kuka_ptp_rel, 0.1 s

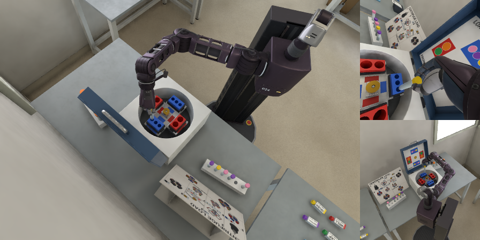R joints 100 103 -82 85 107 -76 -33, 344 -539 1047, 0 0 -100, 96 27 0, 15, tips 14 24 104, 20 51 105, 5 51 105, -8 36 47, -18 35 43. Torso joints 644. Base. Camera 747 -423 1932, -39 2 -92, -18 98 10

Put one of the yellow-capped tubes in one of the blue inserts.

PTP_REL {A1 -0.09, A2 0.37, A3 -0.15, A4 0.58, A5 -0.23, A6 0.48, A7 0.29}
GRIP(0.0)
